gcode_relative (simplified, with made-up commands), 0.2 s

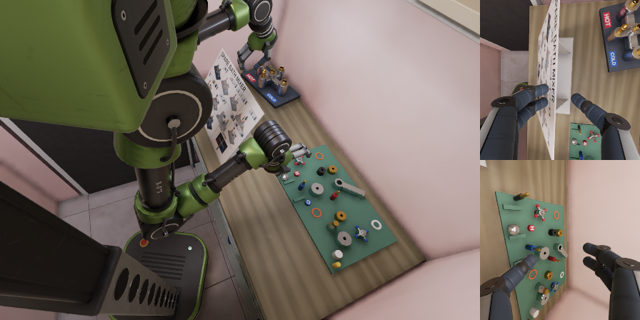R 295 -541 1046, 45 -68 -58, 32 -49 81, 70, tips 0 -44 145, 12 43 147, -12 43 147. L 594 -349 1182, 17 23 -96, 42 -90 -14, 34, tips 0 26 145, 12 -25 147, -12 -25 147. Base. Camera -155 -344 1671, 57 -1 -82, 9 -99 8

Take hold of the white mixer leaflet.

T1 G91 G1 X0.0 Y0.0 Z0.0 A0.0 B0.0 C0.0 S70.3
M100 (base) 3.1 -12.5 2.3
